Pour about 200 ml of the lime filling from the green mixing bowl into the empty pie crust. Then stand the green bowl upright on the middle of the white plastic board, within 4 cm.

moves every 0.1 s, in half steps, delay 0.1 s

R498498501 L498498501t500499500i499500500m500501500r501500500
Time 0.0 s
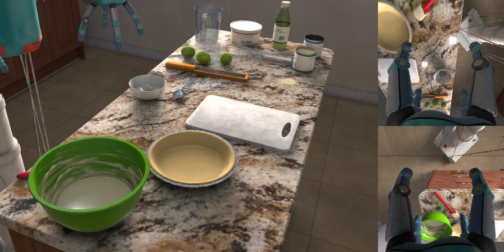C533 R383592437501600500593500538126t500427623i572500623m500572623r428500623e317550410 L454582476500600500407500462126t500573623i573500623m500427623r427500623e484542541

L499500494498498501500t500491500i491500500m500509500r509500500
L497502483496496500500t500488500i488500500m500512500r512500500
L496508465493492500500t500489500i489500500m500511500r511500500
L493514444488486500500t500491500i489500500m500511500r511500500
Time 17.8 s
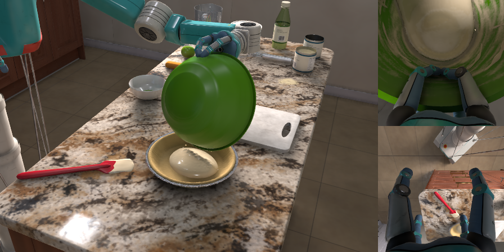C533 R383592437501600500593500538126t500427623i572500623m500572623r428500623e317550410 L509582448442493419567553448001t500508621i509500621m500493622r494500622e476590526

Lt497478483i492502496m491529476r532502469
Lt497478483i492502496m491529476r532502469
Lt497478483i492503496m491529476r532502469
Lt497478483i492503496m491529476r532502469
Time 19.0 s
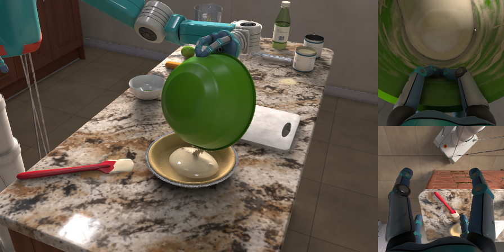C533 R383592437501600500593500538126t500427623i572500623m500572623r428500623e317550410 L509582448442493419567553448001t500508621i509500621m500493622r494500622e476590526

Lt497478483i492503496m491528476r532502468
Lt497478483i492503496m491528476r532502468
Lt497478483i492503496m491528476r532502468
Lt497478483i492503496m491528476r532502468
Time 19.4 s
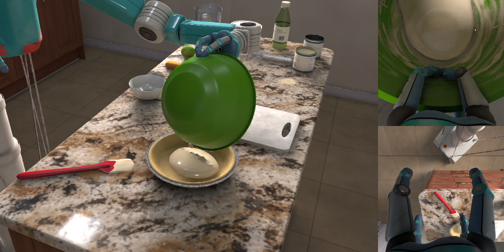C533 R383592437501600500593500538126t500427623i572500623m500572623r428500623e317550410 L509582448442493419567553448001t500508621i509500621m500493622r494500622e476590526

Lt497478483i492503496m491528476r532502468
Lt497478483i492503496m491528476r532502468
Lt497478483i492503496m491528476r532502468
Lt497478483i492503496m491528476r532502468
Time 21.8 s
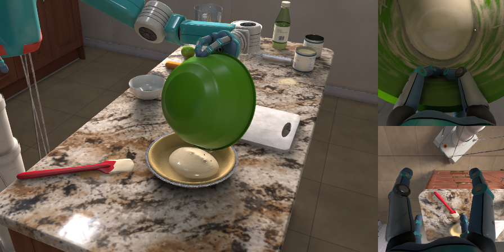C533 R383592437501600500593500538126t500427623i572500623m500572623r428500623e317550410 L509582448442493419567553448001t500508621i509500621m500493622r494500622e476590526

Lt497478484i492503496m491528477r532502468
Lt497478484i492503496m491528477r532502468
Lt497478484i492504496m491528477r532502468
Lt497478484i492504496m491528477r532503468
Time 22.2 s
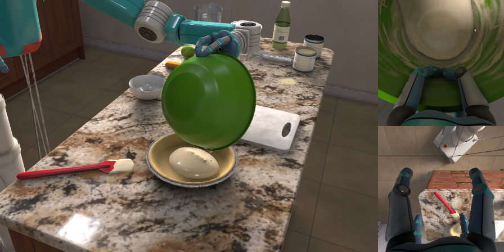C533 R383592437501600500593500538126t500427623i572500623m500572623r428500623e317550410 L509582448442493419567553448002t500508621i509500621m500493622r494500622e476590526

L496494498502500499500t497478483i492504496m491528477r532503467
L490492490504500495500t497478483i492504496m491528477r532503467
L481488483508500491500t497478483i492504496m491528477r532503467
L473486474514500485500t497478483i492504496m491528477r532503467
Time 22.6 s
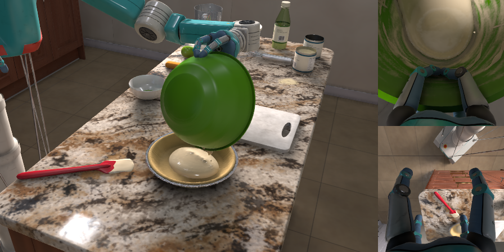C533 R383592437500600500593500538126t500427623i572500623m500572623r428500623e317550410 L508582446442497419568553450002t500508621i509500621m500493622r494500621e476590526

L467486466521500481500t497478483i492504496m491528477r532503467
L460488459524500477500t497478483i492504496m491528477r532503467
L456492456525500476500t497478483i492504496m491527477r532503467e505488493
L457496453525500476500t497478484i492504497m491527478r532503468
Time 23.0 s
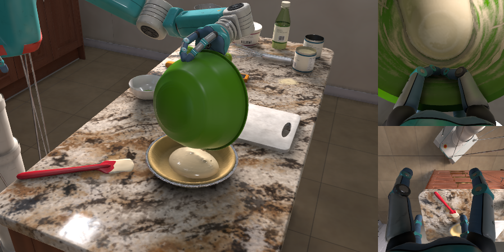C533 R383592437500600500593500538126t500427623i572500623m500572623r428500623e317550410 L500581437443520420576549458001t500508621i509500621m500493622r494500621e477588527

L457500453525500476500t497478484i492504496m491527478r532503468
L456504456525500476500t497478484i492504497m491527478r532503468
L457506458525500476500t497478484i492504496m491527478r532503468
L459510457525500476500t497478483i492504496m491527478r532503468
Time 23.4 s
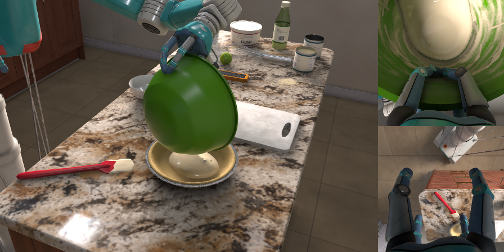C533 R383592437500600500593500538126t500427623i572500623m500572623r428500623e317550410 L491583427449545427585542468002t500508621i509500621m500493622r494500621e479583524

L459514457525500476500t497478483i492504496m491527478r532503468
L458518460525500476500t497478483i493504496m491527478r532503468
L459518461525500476500t497478484i493504496m491527478r532503468
L461518460527500475500t497478483i493504496m491527478r532503468
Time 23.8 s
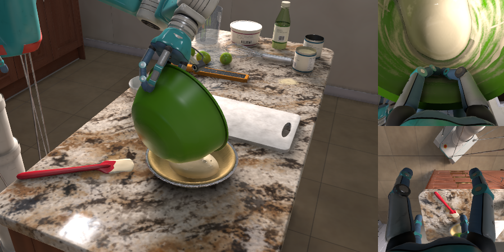C533 R383592437500600500593500538126t500427623i572500623m500572623r428500623e317550410 L483588419458565436591533474002t500508621i509500621m500493622r494500621e479578516

L461516460526500473500t497478484i493504497m491527478r532503468
L462516462526502473500t497478484i493504497m491527478r532503468
L464518465527502475500t497478484i493504497m491527478r532503468
L466520469527500475500t497478483i493504496m491527478r532503468
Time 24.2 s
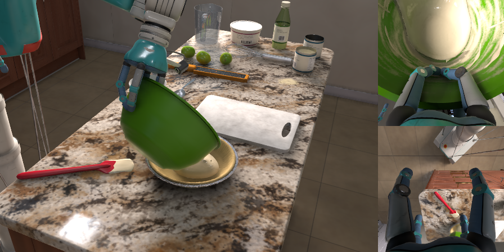C533 R383592437500600500593500538126t500427623i572500623m500572623r428500623e317550410 L475593410472583452596520480002t500508621i509500621m500493622r494500621e477572503

L479520484527498475500t497478483i493504496m491527478r532503468
L502518511527498475500t497478483i493504496m491527478r532503467
L525518536525496476500t497478483i493504497m491527478r532503468
L545520557527496475500t497478483i493504497m491527478r532503468e508494509
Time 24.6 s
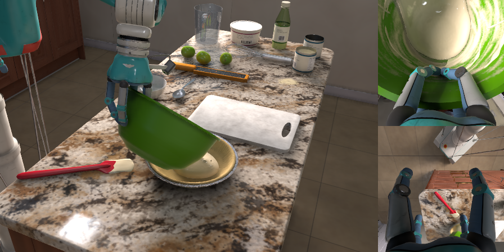C533 R383592437501600500593500538126t500427623i572500623m500572623r428500623e317550410 L472600407491596472599504484002t500508621i509500621m500493622r494500621e472568493

L554520570527494475500t497478483i493504497m491527478r532503468e513500523
L559520574525494479500t497478483i493504496m491527478r532503467
L559518574524494482500t497478483i493504496m491527478r532503467
L560520576522494483500t497478484i493504497m491527479r532503468
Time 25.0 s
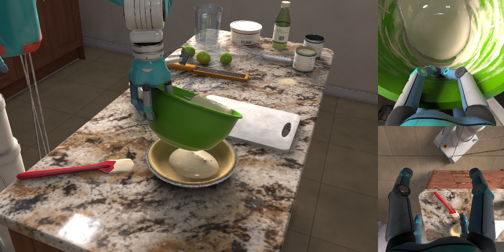C533 R383592437501600500593500538126t500427623i572500623m500572623r428500623e317550410 L485606422508599490599491488002t500508621i509500621m500493622r494500621e475567498

L560520576521496484500t497478484i493504497m491527479r532503468
L559520574521496484500t497478484i493504497m491527479r532503468
L559522574519494485500t497478483i493504496m491527478r532503467
L559524574519494485500t497478483i493504496m491527478r532503467
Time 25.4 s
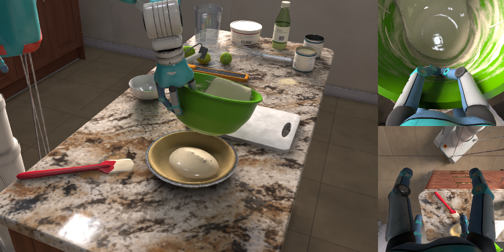C533 R383592437501600500593500538126t500427623i572500623m500572623r428500623e317550410 L499612439519598505598481490002t500508621i509500621m500493622r494500621e479566506

L558524573517496486500t497478483i493504496m491527478r532503467
L558526573518496487500t497478484i493504497m491527479r532503468
L556530574518494487500t497478484i493504497m491527479r532503468
L556532574518494487500t497478484i493504497m491527479r532503468
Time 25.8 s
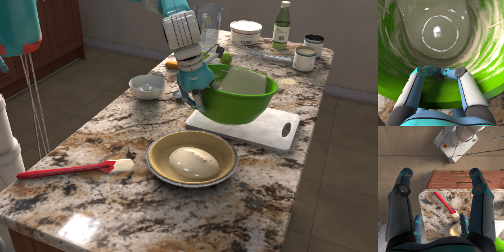C533 R383592437501600500593500538126t500427623i572500623m500572623r428500623e317550410 L511618453526595517596475490002t500508621i509500621m500493622r494500621e482566515

L553532568516496488500t497478484i493504497m491527479r532503468
L547536561515498489500t497478483i493504496m491527478r532503467
L536536546511498491500t497478483i493504496m491527478r532503467
L522530531508498493500t497478483i493504496m491527478r532503467
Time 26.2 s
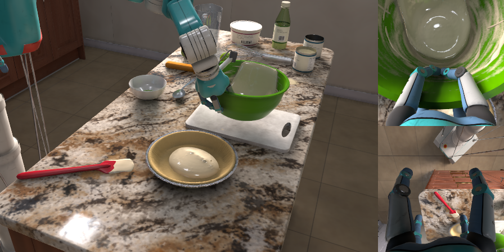C533 R383592437501600500593500538126t500427623i572500623m500572623r428500623e317550410 L525628469533590529594469490002t500508621i509500621m500493622r494500621e483568521

L509526516t497478484i493504497m491527479r532503468
L501520506t497478484i493504497m491527479r532503468
L498512501502500496500t497478484i493504497m491527479r532503468
L498504501t497478484i493504497m491527479r532503468
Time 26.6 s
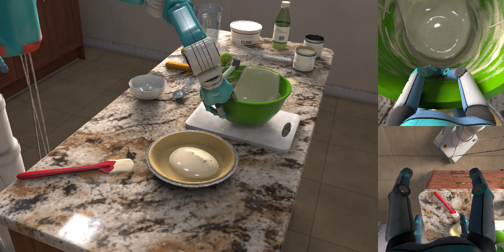C533 R383592437501600500593500538126t500427623i572500623m500572623r428500623e317550410 L527634472534589531594467490002t500508621i509500621m500493622r494500621e482571522

L498498501503500498500t497478483i493504496m491527478r532503467
Lt497478483i493504496m491527478r532504467
Lt497478484i493504497m491527479r532504468
Lt497478484i493504497m491527479r532504468
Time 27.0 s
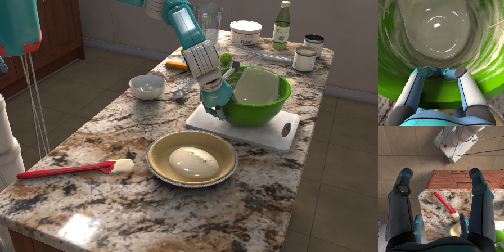C533 R383592437501600500593500538126t500427623i572500623m500572623r428500623e317550410 L527635472534589531594467490002t500508621i509500621m500493622r494500621e482571521

Lt497478484i493504497m491527479r532504468
Lt497478483i493504496m491527478r532504467
Lt497478483i493504496m491527478r532504467
Lt497478484i493504497m491527479r532504468
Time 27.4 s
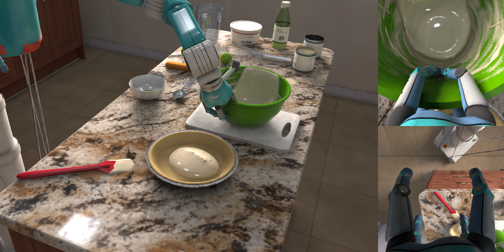C533 R383592437501600500593500538126t500427623i572500623m500572623r428500623e317550410 L527635472534589531594467490002t500508621i509500621m500493622r494500621e482571521

Lt497478484i493504497m491527479r532504468
Lt497478484i493504497m491527479r532504468
Lt497478484i493504497m491527479r532504468
L498494501t497478484i493504497m491527479r532504468
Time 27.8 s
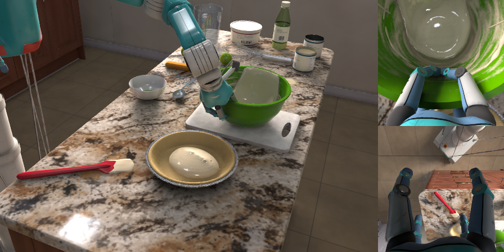C533 R383592437501600500593500538126t500427623i572500623m500572623r428500623e317550410 L527635472534589531594467490002t500508621i509500621m500493622r494500621e482571521

Lt497478484i493504497m491527479r532504468
Lt497478483i493504496m491527478r532504467
Lt497478483i493504496m491526478r532504467
L499496503500500500500t498487492i496503498m495517489r521502484
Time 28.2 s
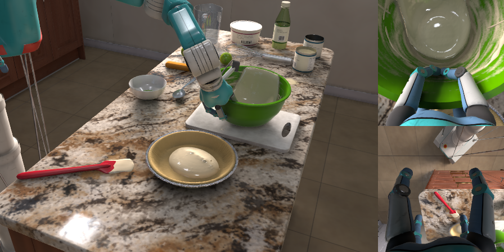C533 R383592437501600500593500538126t500427623i572500623m500572623r428500623e317550410 L527634472534589531594467490002t500508621i509500621m500493622r494500621e482571521

Lt500499499i499500500m499502499r502500499
Lt500501500i501500500m500499500r499500500
L498496501t500503500i503500500m500498500r498500500
Lt500503499i504500500m500497499r498500499
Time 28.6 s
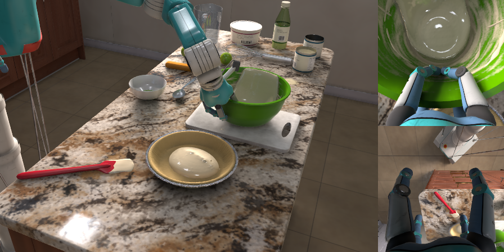C533 R383592437501600500593500538126t500427623i572500623m500572623r428500623e317550410 L527634472534589531594467490006t500510622i509500621m500490623r491500623e482571521

Lt500507500i509500501m500492500r491500500
Lt500519501i520500502m500481500r480500500
L498496501502500499500t500523501i521500501m500477500r477500500
L498498501t500515501i513500501m500484501r485500501
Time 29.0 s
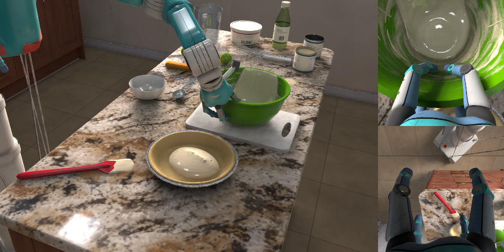C533 R383592437501600500593500538126t500427623i572500623m500572623r428500623e317550410 L527634472534589531594467490028t500522622i521500622m500480622r480500622e482571521

Lt500504501i505500501m500493501r494500501
L498494501m500500501
L497486499i499500500
L494472497
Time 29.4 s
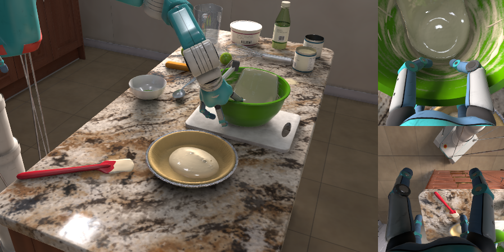C533 R383592437501600500593500538126t500427623i572500623m500572623r428500623e317550410 L527634472534588532594467490048t500531624i530500623m500469623r470500623e482571521

L492456493
L487440489
L482428485
L480418481
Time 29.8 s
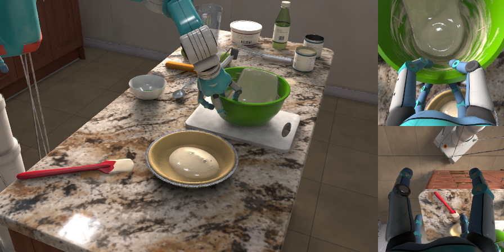C533 R383592437501600500593500538126t500427623i572500623m500572623r428500623e317550410 L525623470535588532594467490047t500530624i529500623m500470623r471500623e483567521

L476416479
L476422482
L479434484
L486450487
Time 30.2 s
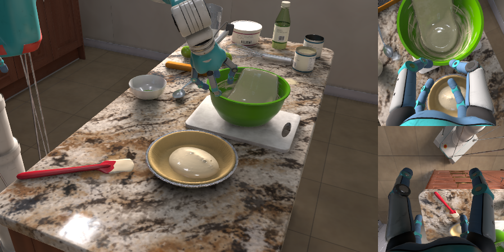C533 R383592437501600500593500538126t500427623i572500623m500572623r428500623e317550410 L520606466535588532594467490047t500530624i529500623m500470623r471500623e484560519

L488468491e500480488
L493480495e500484496
L497490499e499492503
hold
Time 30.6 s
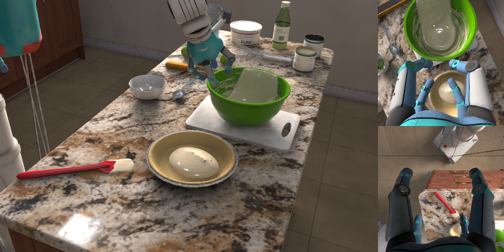C533 R383592437501600500593500538126t500427623i572500623m500572623r428500623e317550410 L518600464535588532594467490047t500530624i529500623m500470623r471500623e484556517

hold
hold
hold
hold
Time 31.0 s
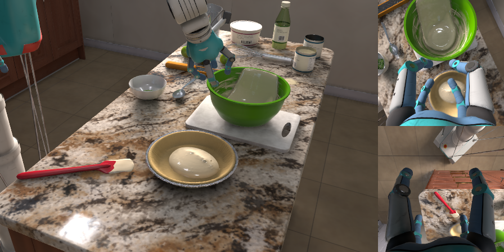C533 R383592437501600500593500538126t500427623i572500623m500572623r428500623e317550410 L518601464535588532594467490047t500530624i529500623m500470623r471500623e484556517

hold
hold
L505504501500496500500t500502500i502500500m500498500r498500500
L511510503500492500500
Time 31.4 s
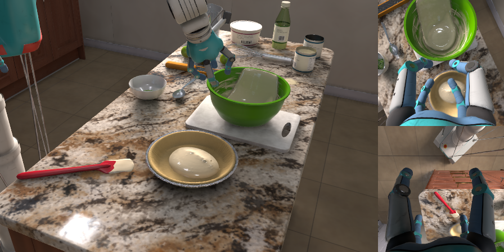C533 R383592437501600500593500538126t500427623i572500623m500572623r428500623e317550410 L518601464535588532594467490047t500530624i529500623m500470623r471500623e484556517

L518520503500488500500
L527532503500482500500
L531544505500480500500
L532554507499482498500
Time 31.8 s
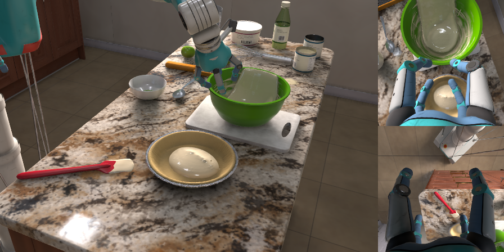C533 R383592437501600500593500538126t500427623i572500623m500572623r428500623e317550410 L523607464530588536594467501051t500532624i531500623m500468623r469500623e483558514

L527560510499486498500
L521560513500490500500
L516562516500494500500
L513562515500496500500
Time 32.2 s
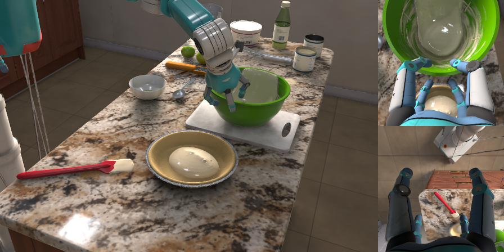C533 R383592437501600500593500538126t500427623i572500623m500572623r428500623e317550410 L528619466527588538594467510051t500532624i531500623m500468623r469500623e481564509

L510554513
L507544512
L503530510
L502516508
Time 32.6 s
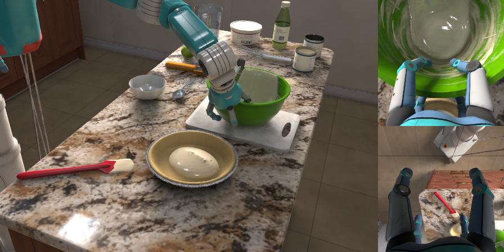C533 R383592437501600500593500538126t500427623i572500623m500572623r428500623e317550410 L531633468526588539594467512051t500532624i531500623m500468623r469500623e479570508

L500506504
hold
hold
Lt500495500i496500500m500505500r504500500
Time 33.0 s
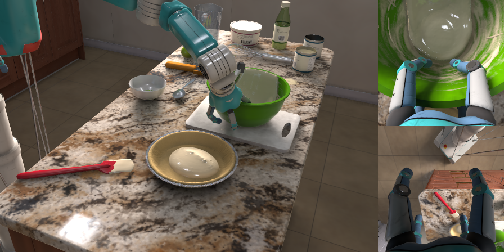C533 R383592437501600500593500538126t500427623i572500623m500572623r428500623e317550410 L531634469526588539594467512051t500532624i531500623m500468623r469500623e479572508

Lt500494500m500506500r505500500
Lt500494500i495500500r505500500
Lt500494500i495500500m500506500r505500500
Lt500494500i495500500m500506500r505500500
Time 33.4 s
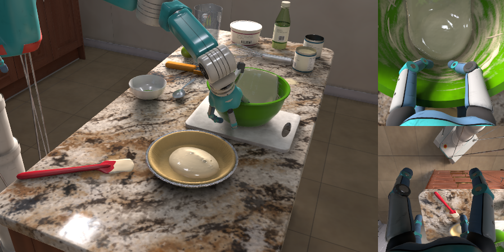C533 R383592437501600500593500538126t500427623i572500623m500572623r428500623e317550410 L531634469526588539594467512041t500527624i528500623m500473623r472500623e479572508

Lt500494500i495500500m500506500r505500500
Lt500494500i495500500m500506500r505500500
Lt500494500i495500500m500506500r505500500
Lt500494500i495500500m500506500r505500500
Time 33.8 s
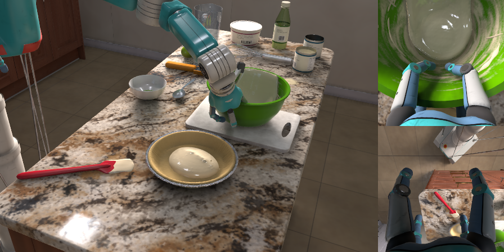C533 R383592437501600500593500538126t500427623i572500623m500572623r428500623e317550410 L531634469526588539594467512028t500520624i523500623m500479624r478500623e479572508

Lt500500499i495500500m500506500r506500500
Li495500500m500506500r506500500
Li495500500m500506500r506500500
Lt500501500i495500500m500506499r506500499
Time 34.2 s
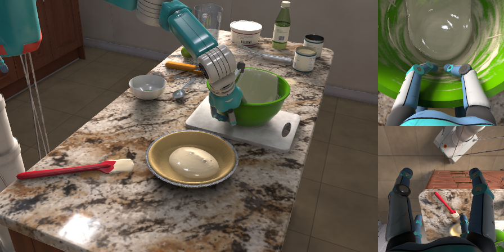C533 R383592437501600500593500538126t500427623i572500623m500572623r428500623e317550410 L531634469526588539594467512018t500517623i517500623m500486624r484500624e479571508

Li495500500m500507499r506500499
Li495500500m500505500r506500500
Li495500500m500501499r505500500
Lt500495498i494500496m500508495r506500496
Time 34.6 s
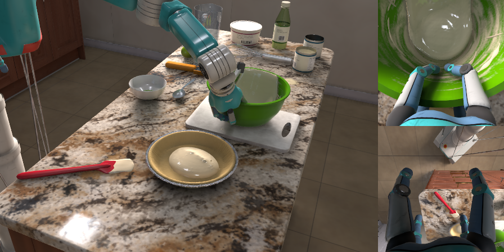C533 R383592437501600500593500538126t500427623i572500623m500572623r428500623e317550410 L531634469526588539594467512015t500518623i512500623m500490624r489500624e479572508

Lt500486493i482500488m500521486r519500487
Lt500479487i473500478m500531475r529500476
Lt500482488i472500476m500533472r531500473
Lt500490494i471500476m500532472r531500473
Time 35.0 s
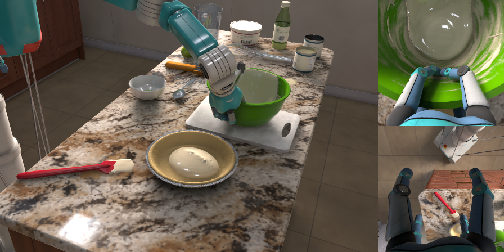C533 R383592437501600500593500538126t500427623i572500623m500572623r428500623e317550410 L531635469526589538594468512001t500507617i508500621m500493622r492500622e479572508

L498484501t500493496i472499478
L497470499i472499478m500531474r531499473
L492454491497500499500i472499478r531499473
L485438478494498501500i472498477m500531473r531499472
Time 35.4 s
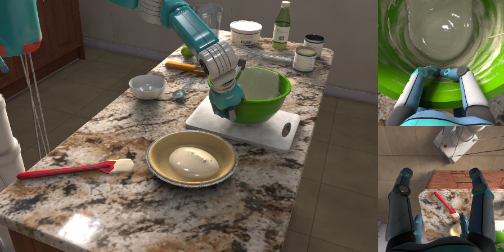C533 R383592437500600500593500538126t500427623i572500623m500572623r428500623e317550410 L531631468526589538594468512001t500507618i508500621m500493622r492500622e479570508

L476428463490498503500t500493496i472498477r531498472
L468428452485498506500i472498477r531498472
L459432441482498508500i472498477r531498472
L457434437478498510500i472497477r531497472
